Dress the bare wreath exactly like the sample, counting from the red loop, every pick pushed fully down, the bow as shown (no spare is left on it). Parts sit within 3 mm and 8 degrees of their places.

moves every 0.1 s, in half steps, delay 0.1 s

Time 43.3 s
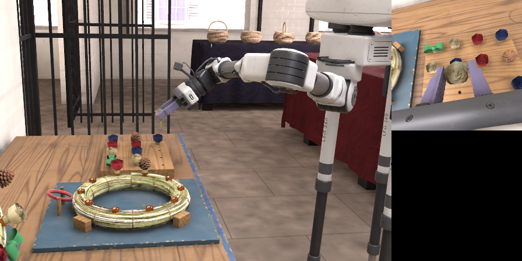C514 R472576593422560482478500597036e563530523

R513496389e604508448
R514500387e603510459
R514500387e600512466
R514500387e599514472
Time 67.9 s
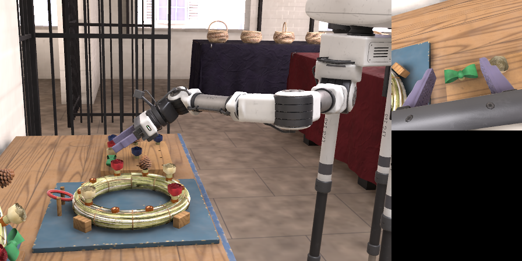C514 R443595572419557487484500599072e559553521

R494512498
R490524499
R484540499
R480548496
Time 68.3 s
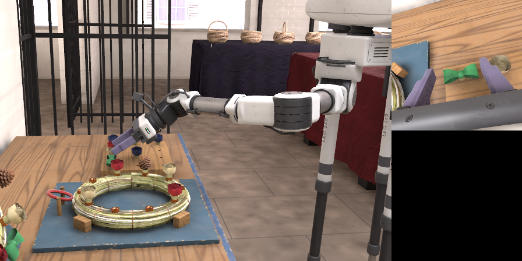C514 R442599572419557487484500599072e558557522

R483544495e489522507
R488532498
R494516500
hold
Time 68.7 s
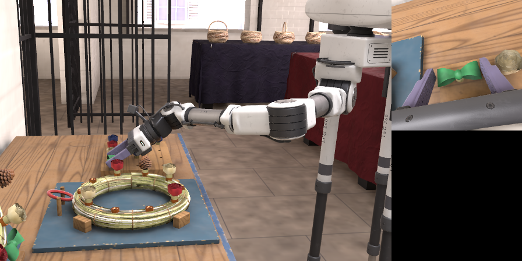C514 R439606571419557487484500599072e556560523

hold
R500498500500498500477
hold
R500500500
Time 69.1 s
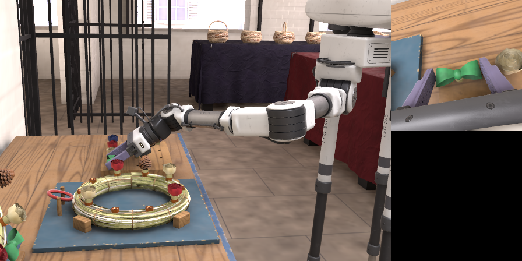C514 R438607571419557486484500599072e556561523

hold
hold
hold
hold
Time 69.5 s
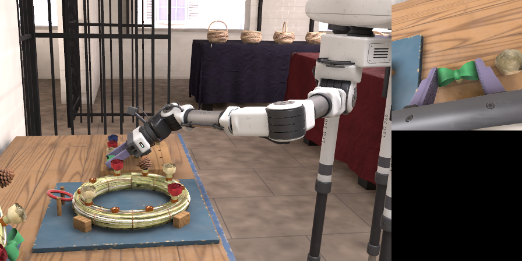C514 R438607571419557486483500599056e556561523

hold
hold
hold
R500482500
